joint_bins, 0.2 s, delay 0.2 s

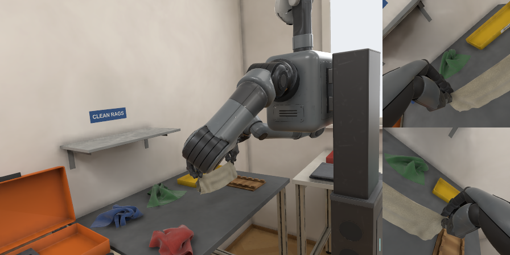R joints 14 40 -61 130 -7 -88 73, 422 -69 166, 3 -2 -100, 100 -3 3, 0, tips 17 46 120, 25 58 125, 6 56 124, -13 51 121. L joints 6 61 -51 138 2 -73 74, 425 162 166, 3 -1 -100, -100 -1 -3, 0, tips 15 -40 123, 24 -53 126, 6 -52 125, -13 -48 121. Torso joints 779. Base. Camera -297 928 502, 69 -71 -13, -72 -69 -8

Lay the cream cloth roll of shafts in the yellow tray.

129 134 137 126 134 137 124 0 128 128 128 128 128 128 128 128 128 128 128 128 141 118 124 120 129 123 128 0 128 128 128 128 128 128 128 128 128 128 128 128 128 128 128 128
